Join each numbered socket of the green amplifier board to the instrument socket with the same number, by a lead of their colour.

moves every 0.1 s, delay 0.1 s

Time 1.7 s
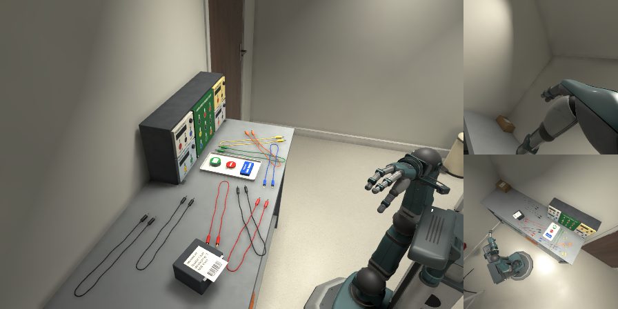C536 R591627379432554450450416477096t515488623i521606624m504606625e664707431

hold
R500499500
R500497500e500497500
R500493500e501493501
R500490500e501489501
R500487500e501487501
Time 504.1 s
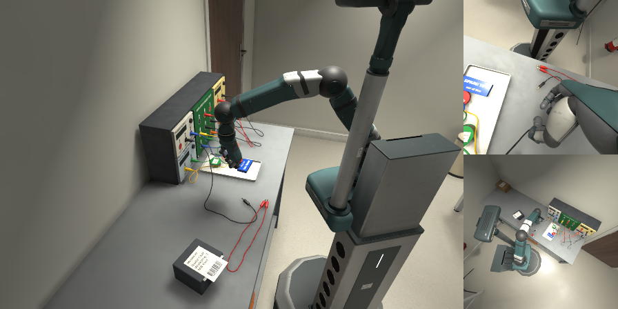C536 R495675478465584541565553445009t517529607i517564608m506543574e578585466

R516533478497485476500
R512525485497489483500
R509517490498492489500
R505508496499496494500
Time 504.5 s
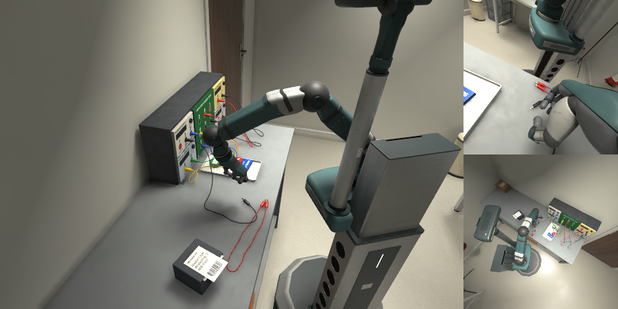C536 R502688469486594532587527459009t517529607i517564608m506543574e565596463

R502503500
hold
hold
Ri500501500
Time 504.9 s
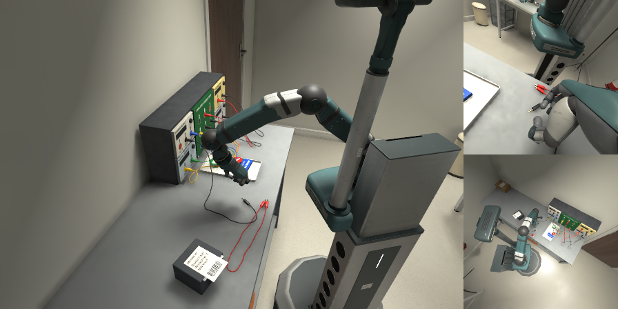C536 R503690468488594531589524461009t517529607i517564608m506543574e563598462

Rt512506502i500505503m500500506
Rt535522500i497535509m498511532
Rt546540489i500561501m497553551
Rt537554475i508567487m498597530
Rt510556466i508546480m500599497
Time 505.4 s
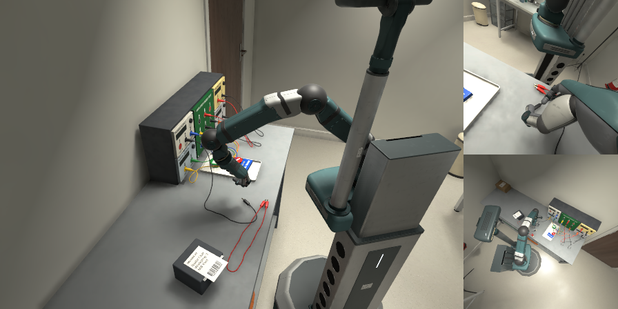C536 R503690468488594531589524461013t549546608i515596618m504553606e563598462

Rt492541473i509520486
Rt487521485i505504496m501514491
Rt491504500i504495504m500494505
Rt495493510i502486513m500445521
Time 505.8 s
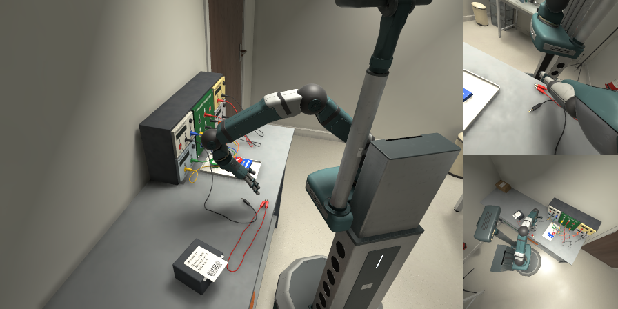C536 R503690468488594531589524461028t560602574i525641599m504649606e563598462

Rt491485517i502481516m501404494
Rt482480517i502479515m501405455
Rt478483511m500445439
Rt484489505i501489505m500486457
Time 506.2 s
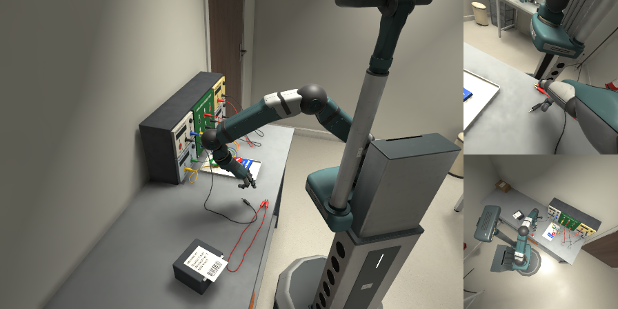C536 R503690468488594531589524461000t549590590i528623615m505554608e563598462

Rt493497499i500493503
Rt498497501m500500495
R500501500
R500507500
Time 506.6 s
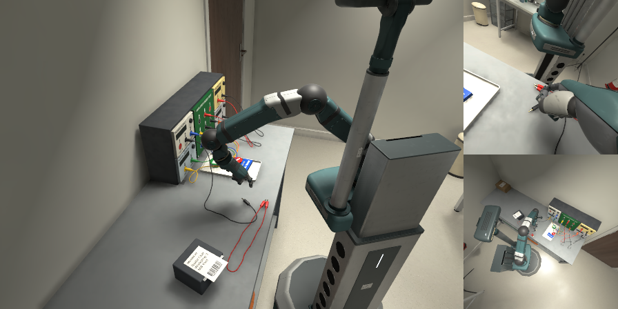C536 R503690468488594531589524461000t533581593i529611621m505540565e563598462

R501515500
R501522500t500499500
R501524500
R501521500
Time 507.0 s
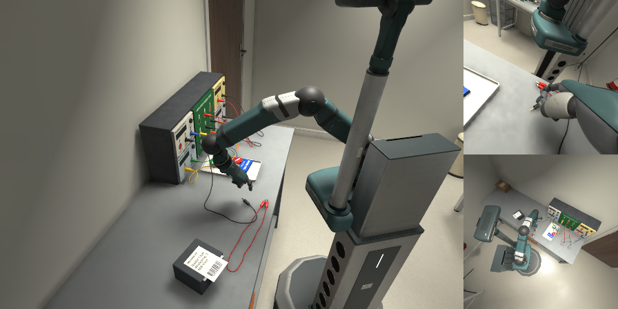C536 R503696468488594531589524461000t532578595i529610621m505540564e561600462

R500517500
R500509500
hold
hold
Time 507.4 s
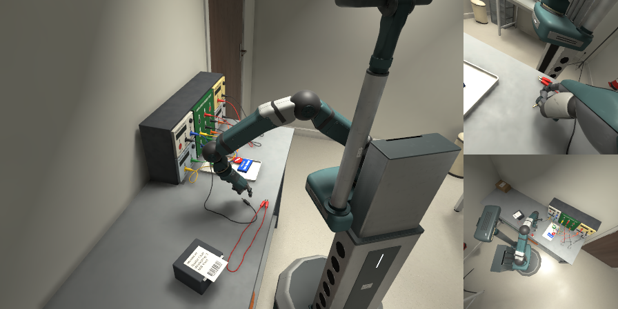C536 R503703468489594531589524461000t532578595i529610621m505540564e559603462

hold
R501507500
R501514499
R499515497500499500500
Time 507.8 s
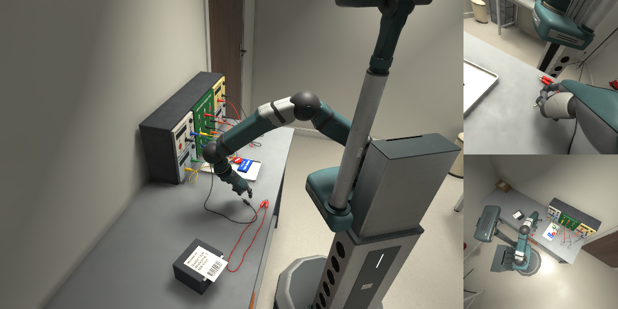C536 R503705468488594531589524461000t532578595i529610621m505540564e559603462

R497511495500498500500
R493506493500498500500
R490501492500498500500
R489500491500498500500
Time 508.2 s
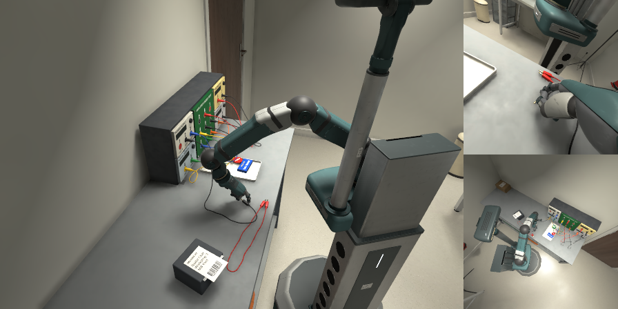C536 R501709466488594531590524463000t532578595i529610621m505540564e556607461

R490499491500498500500
R495493495
R501487499
R512487499500499500500
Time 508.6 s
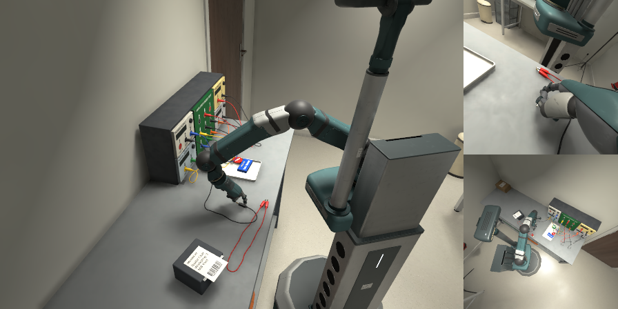C536 R498707463487594530591523465000t532578595i529610621m505540564e555609459

R521492497
R526496495500498500500
R528498495
R528499495500498500500
